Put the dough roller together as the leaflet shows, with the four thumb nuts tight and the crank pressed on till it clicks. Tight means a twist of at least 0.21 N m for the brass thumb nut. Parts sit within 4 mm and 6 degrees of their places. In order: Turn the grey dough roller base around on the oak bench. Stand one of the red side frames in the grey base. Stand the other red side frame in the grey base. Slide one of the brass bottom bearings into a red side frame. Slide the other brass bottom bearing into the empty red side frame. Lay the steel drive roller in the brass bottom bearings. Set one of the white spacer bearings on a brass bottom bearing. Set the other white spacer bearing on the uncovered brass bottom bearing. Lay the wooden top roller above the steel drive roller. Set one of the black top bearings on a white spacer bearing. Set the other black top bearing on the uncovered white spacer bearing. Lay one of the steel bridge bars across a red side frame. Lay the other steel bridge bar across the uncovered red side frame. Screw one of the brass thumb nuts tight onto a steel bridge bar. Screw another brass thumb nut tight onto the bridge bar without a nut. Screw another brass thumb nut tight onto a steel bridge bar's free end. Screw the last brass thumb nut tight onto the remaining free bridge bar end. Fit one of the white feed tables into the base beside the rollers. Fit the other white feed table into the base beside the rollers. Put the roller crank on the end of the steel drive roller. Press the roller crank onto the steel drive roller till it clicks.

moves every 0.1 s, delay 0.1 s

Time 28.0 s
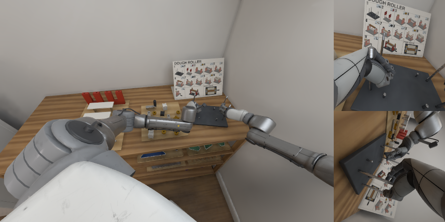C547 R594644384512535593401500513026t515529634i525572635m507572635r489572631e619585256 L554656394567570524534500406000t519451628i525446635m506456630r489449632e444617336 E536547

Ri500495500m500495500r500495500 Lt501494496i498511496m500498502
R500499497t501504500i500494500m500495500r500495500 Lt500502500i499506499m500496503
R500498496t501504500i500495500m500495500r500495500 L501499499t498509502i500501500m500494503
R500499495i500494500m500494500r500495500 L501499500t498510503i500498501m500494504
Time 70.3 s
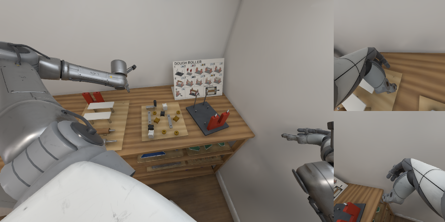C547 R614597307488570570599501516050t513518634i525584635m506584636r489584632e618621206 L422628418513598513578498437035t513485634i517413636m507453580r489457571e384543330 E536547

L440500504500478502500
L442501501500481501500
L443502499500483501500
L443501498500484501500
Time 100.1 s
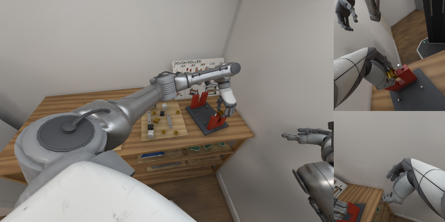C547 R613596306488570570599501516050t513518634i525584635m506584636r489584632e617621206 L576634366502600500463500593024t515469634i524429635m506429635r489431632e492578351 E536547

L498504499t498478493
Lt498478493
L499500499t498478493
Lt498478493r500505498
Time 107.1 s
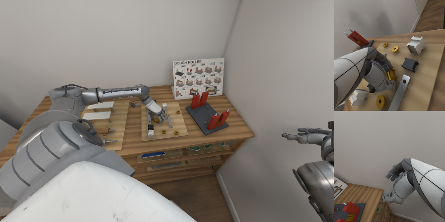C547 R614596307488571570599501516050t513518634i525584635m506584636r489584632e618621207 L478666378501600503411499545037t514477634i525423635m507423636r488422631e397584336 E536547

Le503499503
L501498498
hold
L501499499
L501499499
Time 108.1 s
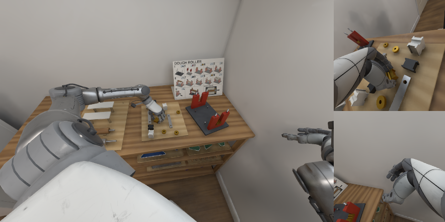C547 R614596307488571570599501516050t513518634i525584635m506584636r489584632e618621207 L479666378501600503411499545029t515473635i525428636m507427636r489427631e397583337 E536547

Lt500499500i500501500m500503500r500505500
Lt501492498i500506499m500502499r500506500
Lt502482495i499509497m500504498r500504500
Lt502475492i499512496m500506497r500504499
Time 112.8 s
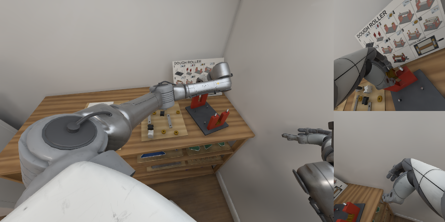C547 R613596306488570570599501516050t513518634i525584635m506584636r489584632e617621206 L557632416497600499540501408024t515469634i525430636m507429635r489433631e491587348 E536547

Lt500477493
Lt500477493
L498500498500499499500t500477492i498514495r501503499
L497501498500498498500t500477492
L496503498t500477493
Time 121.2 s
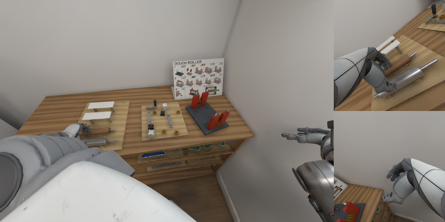C547 R614596308488570570599501516050t513518634i525584635m506584636r489584632e618621208 L385650334498598517510518402052t513483634i525415636m506415636r489415631e371583217 E536547

hold
hold
hold
L501499499
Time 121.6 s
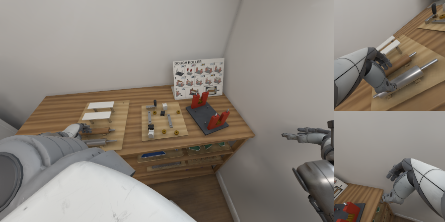C547 R614596307488570570599501516050t513518634i525584635m506584636r489584632e618621208 L385650334498598517510517402052t513483634i525415636m506415636r489415631e371583217 E536547

hold
L501499499
hold
hold
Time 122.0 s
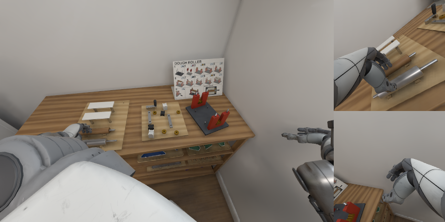C547 R614596307488570570599501516050t513518634i525584635m506584636r489584632e618621208 L386650334498598517510517402052t513483634i525415636m506415636r489415631e371583217 E536547

hold
L500510499
L499522499
L499528499
L500527499
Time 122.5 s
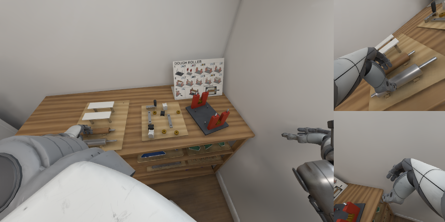C547 R614596307488571570599501516050t513518634i525584635m506584636r489584632e618621208 L385656334498598517510517402052t513483634i525415636m506415636r489415631e373589217 E536547

L500523499
L500517499
L500508499
hold
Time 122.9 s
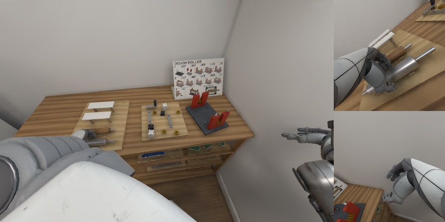C547 R614596307488571570599501516050t513518634i525584635m506584636r489584632e618621208 L386664334498598517510517402052t513483634i525415636m506415636r489415631e376594217 E536547

L500499499
hold
Lt501497500i500502500m500502500r500502500
L500500499t501493500i500505500m500506500r500505500
Lt501494500i500505500r500505500
Lt501496500i500506500m500506500r500505500
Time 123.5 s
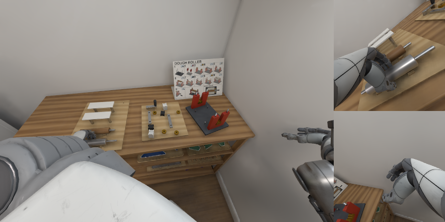C547 R614596307488570570599501516050t513518634i525584635m506584636r489584632e618621208 L385665334498598517510517402044t514479634i525419636m506419636r489418631e376595217 E536547

Lt501496500i500506500m500506500r500505500
Li500506500m500506500r500505500
Lt500499500i500501500m500501500r500506500
Lt501486497i499507498m500503498r500505500
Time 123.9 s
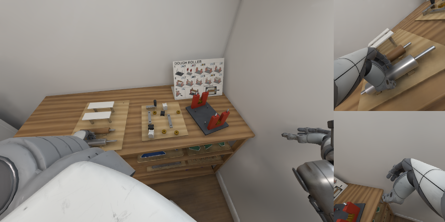C547 R614596307488570570599501516050t513518634i525584635m506584636r489584632e618621208 L385665334498598517510517402036t514477634i525424636m506424636r489424632e376595217 E536547

Lt503472492i498513496m500507497r500504499
Lt504464487i498518494m500509496r500505498
Lt503465488r500506498
Lt503465488i498519495m499511497r500505499
L500498499t503465488
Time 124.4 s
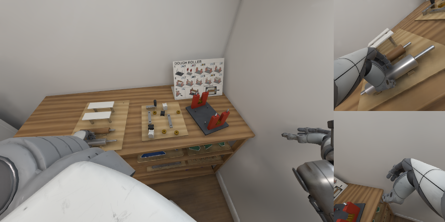C547 R614596307488571570599501516050t513518634i525584635m506584636r489584632e618621208 L385665334498598517510517402033t514475634i525425635m507425635r489425631e376595217 E536547

L500491499t503465487
L500483500t503465487
L504470505500501500500t503465488i499520494
L510461511500502500500t503465488r500506498
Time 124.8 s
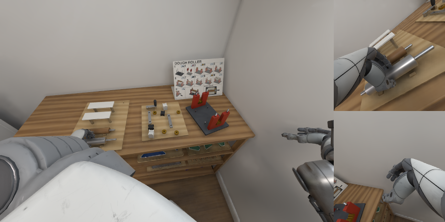C547 R614596307488571570599501516050t513518634i525584635m506584636r489584632e618621207 L386659335498599517510517402033t514475634i525425635m506425635r489425632e374591218 E536547

L520458522500505500500t503465487
L528462532500507500500t503465487i498519494e475481542
L537466543499509500500t503465487r500505499e474485559
L542469550499510500500t503465487e476486571
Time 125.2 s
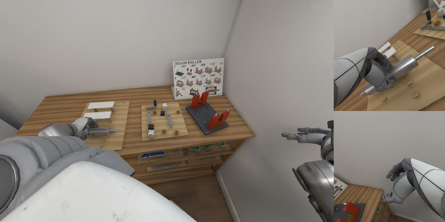C547 R614596307488570570599501516050t513518634i525584635m506584636r489584632e618621208 L394646345500599517502517401033t514475634i525425635m506425635r489425631e367585227 E536547

L545470554499511500500t503465487
L545471553499511500500t503465487
L547472549499511500500t503465487
L551474542499512500500t503465487
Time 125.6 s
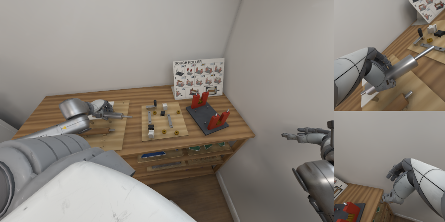C547 R614596307488571570599501516050t513518634i525584635m506584636r489584632e618621207 L412636367502599514487514402033t514475634i525425635m506425635r489425631e359579258 E536547

L557478533499512500500t503465487e507485569
L563482524499512500500t503465487e513487567
L569487515499512501500t502465487e518492564
L573490509499513500500t502465487e524495563
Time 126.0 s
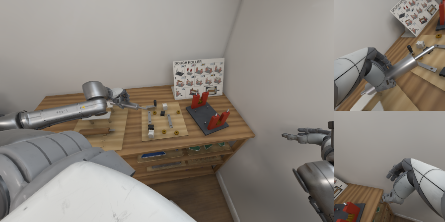C547 R614596307488571570599501516050t513518634i525584635m506584636r489584632e618621207 L440628381503599510469511406033t514475634i525425635m506425635r489425631e363573294 E536547

L575491505499513500500t502465487
L575491503499513500500t502465488
L575491500499514500500t502465488m500510497
L575492495499515500500t502465487
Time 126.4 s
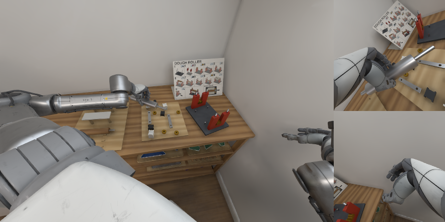C547 R614596307488571570599501516050t513518634i525584635m506584636r489584632e618621206 L470626383503600508452508413033t514475634i525425635m506425635r489425631e376574318 E536547

L575491489498517500500t502465487
L576491484498518500500t502465487
L575490481498518500500t502465487
L575491482498518500500t502465487
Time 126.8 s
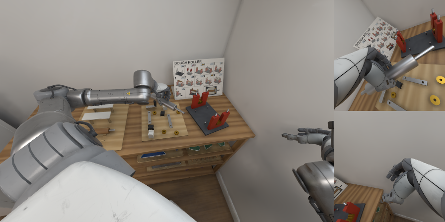C547 R614596307488571570599501516050t513518634i525584635m506584636r489584632e618621206 L496624380503600505435505424033t514475634i525425635m506425636r489425632e390581331 E536547

L575491489498517500500t502465487
L575492498499515500500t502465487
L575492507499514500500t502465487
L574493513499512500500t502465487
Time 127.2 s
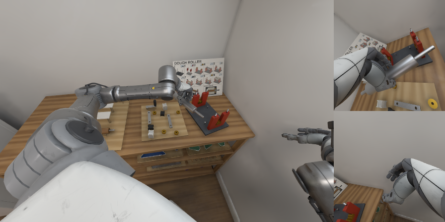C547 R614596307488571570599501516050t513518634i525584635m506584636r489584632e618621206 L526622378502600502420503441033t514475634i525425635m506425636r489425632e415588345 E536547

L573494517500512500500t502465487
L571495517500511500500t502465487
L562499515500509500500t502465487
L550505512500507499500t501465487
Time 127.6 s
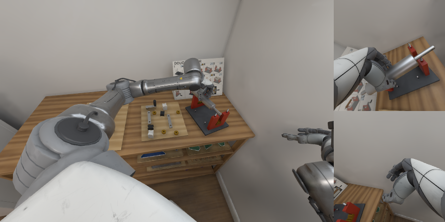C547 R614596306488571570599501516050t513518634i525584635m506584636r489584632e617621206 L555621385500600499411500454033t514475634i525425635m506425636r489425632e443588354 E536547

L533514507501505499500t501465487r500506498
L519519503501503499500t501465487
L507522500t501465487
L502519499t501465487
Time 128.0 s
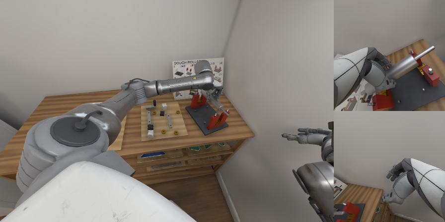C547 R613596306488571570599501516050t513518634i525584635m506584636r489584632e617621206 L567628389500600500408499460033t514475634i525425635m506425636r489425631e459589355 E536547

L499511499t501465487r500505499
L500502499t501465487
Lt501465487
Lt501465487
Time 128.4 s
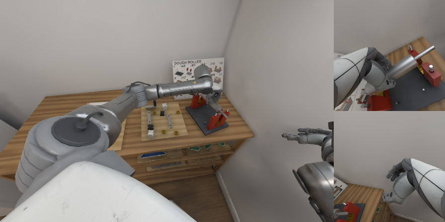C547 R613596306488571570599501516050t513518634i525584635m506584636r489584632e617621206 L567633389500600500408500460033t514475634i525425635m506425636r489425631e460592353 E536547

Lt501465487r500506498
Lt501465487
Lt501465487
L498496498t501465487r500505499
Lt501465487
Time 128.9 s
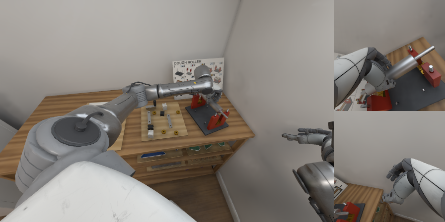C547 R613596306488570570599501516050t513518634i525584635m506584636r489584632e617621206 L567633389500600500408500460033t514475634i525425635m506425636r489425631e460592353 E536547

Lt501465487
L499497499t501465487
Lt501465488
L500501499500501500500t501465488
L500507499t501465487
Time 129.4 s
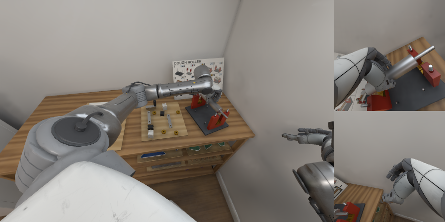C547 R613596306488570570599501516050t513518634i525584635m506584636r489584632e617621206 L567633389500600500408500460033t514475634i525425635m506425636r489425631e459592353 E536547

L500517500500501500500t500465487
L500526500500501500500t500465487
L500532499t500465487
L499531499t500465487
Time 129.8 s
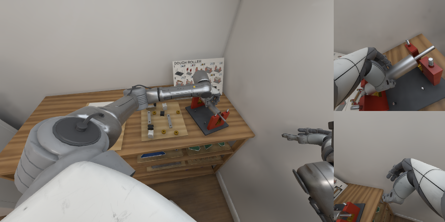C547 R613596306488571570599501516050t513518634i525584635m506584636r489584632e617621206 L567642389500600499408500462033t514475634i525425635m506425636r489425631e460595352 E536547

L499525499t500465487
L499515498t500465487
L499506498t500465487
Lt500465487
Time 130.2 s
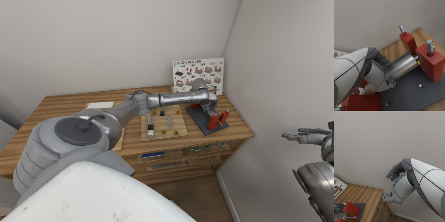C547 R613596306488571570599501516050t513518634i525584635m506584636r489584632e617621206 L567652389500600499408500462033t514475634i525425635m506425636r489425631e461600349 E536547

Lt500465487
Lt500465487
Lt500465487
L499499499t499482496i499510498m500505499r500503499
L499500499t500499500i500500501m500501500r500500501
Lt500501500i500499500m500499500r500499500
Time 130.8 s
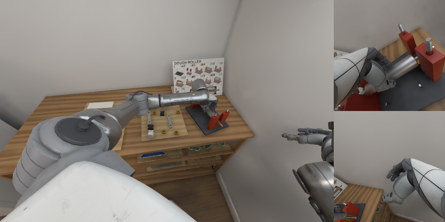C547 R613596306488570570599501516050t513518634i525584635m506584636r489584632e617621206 L567652389500600500408500462034t514475634i525425636m506425636r489425631e461601348 E536547

hold
Lt500500499i500499499m500499499r500499499
Lm500499500r500498500
L499497499t499504500i500495500m500495500r500495500
L499491499t499507500i500493500m500493500r500492500
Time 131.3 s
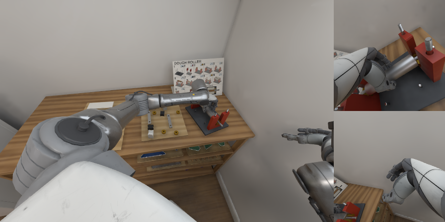C547 R614596307488570570599501516050t513518634i525584635m506584636r489584632e617621206 L567653390500600500408500462038t514477634i525423635m506423635r488423631e461601349 E536547

L499479499t499507500i500493500m500493500r500493500
L499467499t499504500
L500456499t500501500
L500449499e501475513
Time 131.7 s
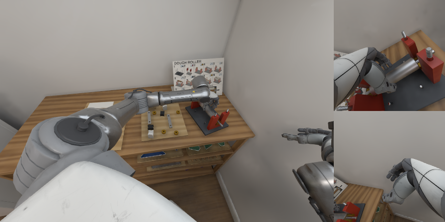C547 R614596307488570570599501516050t513518634i525584635m506584636r489584632e617621206 L567645390500600500408500462053t513484634i525415635m506415636r488414631e460598350 E536547

L499451499t500499500e501474512
L499459499
L499472499
L500487499
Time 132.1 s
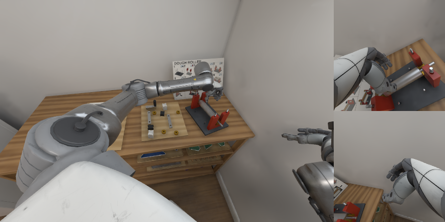C547 R614596307488570570599501516050t513518634i525584635m506584636r489584632e617621206 L567627390500600500408500462053t513484634i525415635m506415636r488414631e460589355 E536547

hold
hold
L499499499
L491496501t501497500i499504500m500504499r500504500
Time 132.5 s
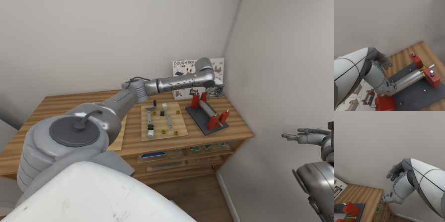C547 R614597307488570570599501516050t513518634i525584635m506584636r489584632e617621206 L568624390500600500408500462053t513484634i525415635m506415636r488414631e460587355 E536547

L477492504501501500500t501495500i499505500m500506499r500505500
L461490509502502501500i500505500m500505500r500505500
L448489512503503501500t501496500i500505500m500504500r500504500
L442493514504503501500t501497500i500503500r500503500
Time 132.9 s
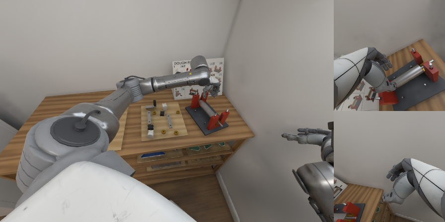C547 R613597306488570570599501516050t513518634i525584635m506584636r489584632e617621206 L559622392500600501407500463044t514480634i525419635m506420635r488419632e452586356 E536547

L441499514504503502500t500493499i500504499
L441507514504503502500t500501500i500501500
L442513514504504502500t500499500i500501500
L443518513503504502500t501488498i499507499m500504499
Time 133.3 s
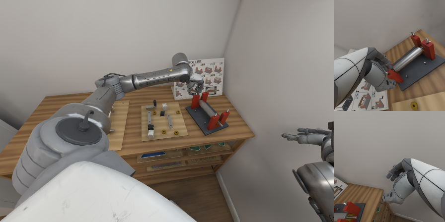C547 R614596307488570570599501516050t513518634i525584635m506584636r489584632e617621206 L536621398498600507406501467036t514475633i525424635m506422635r489422631e432582354 E536547

L446521512503503502500t500501500i500499500m500501500
L450526511503503502500t499503501m500499501
L455531510503502501500m500498501
L459535510503502501500
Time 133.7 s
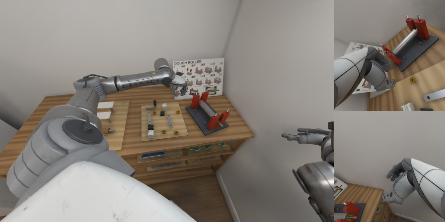C547 R614596307488570570599501516050t513518634i525584635m506584636r489584632e618621206 L511632404496599513404500473036t514475634i525423635m506423635r489422631e411581347 E536547

L462538509
L466535507502501501500
L471530505502501501500
L480520503
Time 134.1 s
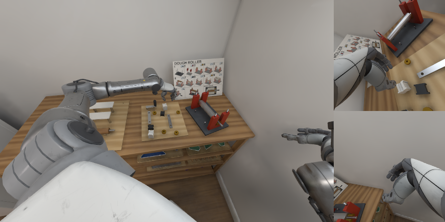C547 R614596307488570570599501516050t513518634i525584635m506584636r489584632e618621206 L498645407496599515403500474037t514476634i525423635m506422635r489422631e405583343 E536547

L491509501
hold
hold
hold
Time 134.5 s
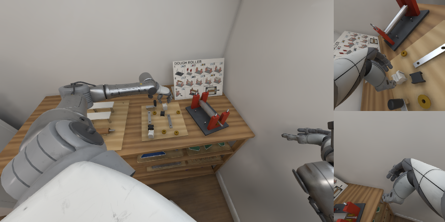C547 R614596307488570570599501516050t513518634i525584635m506584636r489584632e618621206 L492651409496599516403500475037t514476634i525423635m506422635r489422631e403584341 E536547

hold
hold
L501498498
L502498498
hold
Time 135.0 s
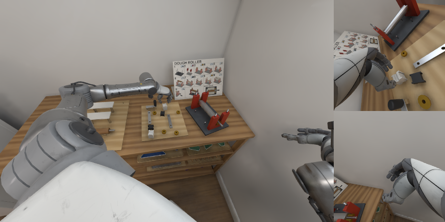C547 R614596307488571570599501516050t513518634i525584635m506584636r489584632e618621206 L493651409495599516403500475037t514476634i525423635m506422635r489422631e404584341 E536547

hold
hold
L500506498
L500514498
L500519498
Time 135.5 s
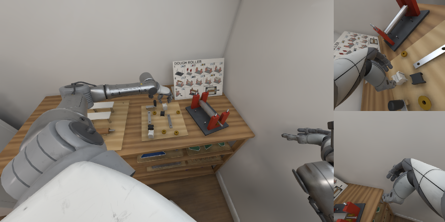C547 R614596307488571570599501516050t513518634i525584635m506584636r489584632e618621206 L493652409495599516403500475037t514476634i525423635m506422635r489422631e404584341 E536547

L500518499501500500500e505508500
L500516498
L500512498
L500506498
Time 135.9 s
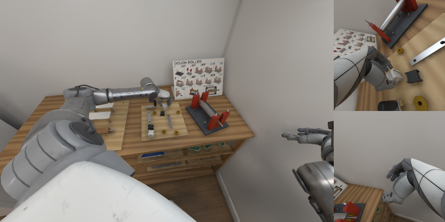C547 R614596307488571570599501516050t513518634i525584635m506584636r489584632e618621206 L493659408495598517403500475037t514476634i525423635m506422635r489422631e405587340 E536547

hold
hold
L500499499t500498500i500501500m500502500r500502500
L500500499t501494500i500504500m500506500r500506500
Li500508500
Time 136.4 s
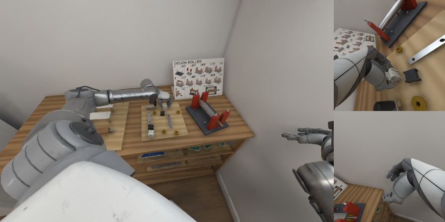C547 R614596307488571570599501516050t513518634i525584635m506584636r489584632e618621207 L493661408495598517403500475033t515474634i525424635m506425636r489424632e406589340 E536547

Lt501495500i500504500m500505500r500506500
Lt500499500i500504500m500506500r500505500
Lt500495498i500502499m500501499r500505500
Lt501486496i499506498m500502498r500503500
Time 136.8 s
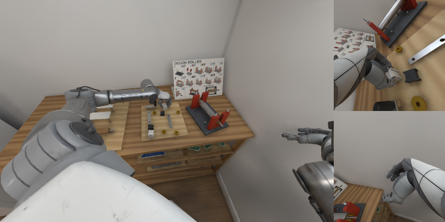C547 R614596307488571570599501516050t513518634i525584635m506584636r489584632e618621207 L493661408495598517403500475026t515472635i525429635m506429636r489430632e406589340 E536547

L500497498t502477493i499509497m500504498r500503499
L500491498t502477493i499511497m500506498r500504498
L501482498t502479494r500505498
L506470496500503500500t502479494r500504499
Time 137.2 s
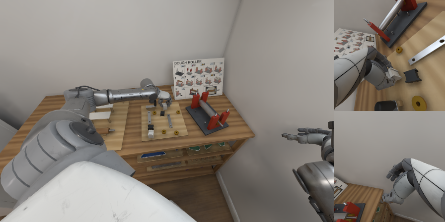C547 R614596307488571570599501516050t513518634i525584635m506584636r489584632e618621206 L493659408495598517403500475024t515469634i525429635m506429635r488431631e405588340 E536547

L514461492500506500500t502479494
L523455487500510500500t502479493
L531455483500513500500t501479493
L536456480500516500500t501479494
